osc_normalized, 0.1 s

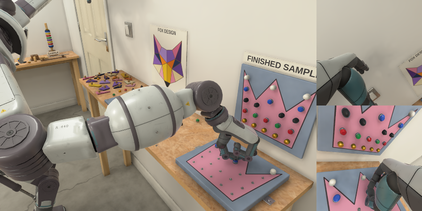R 695 -769 871, 0 0 -100, 78 -63 0, 0, tips 24 50 132, 28 64 134, 9 54 80. L 561 94 1345, 36 3 -93, -93 1 -36, 119, tips 22 14 152, 30 -130 154, 6 -130 154. Base. Camera 249 -1147 1346, 39 80 -46, 89 -45 -3

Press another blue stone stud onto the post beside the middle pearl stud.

[-0.006, 0.073, 0.051, 0.000, 0.000, 0.000, 1.00, -0.007, -0.044, 0.010, -0.007, 0.054, 0.010, 0.000, 0.000, 0.025, 0.000, 0.000, 0.000, 0.000, 0.000, 0.000, -1.00, 0.000, 0.000, 0.000, 0.000, 0.000, 0.000, 0.000, 0.000, 0.000, 0.000, 0.000, 0.000]
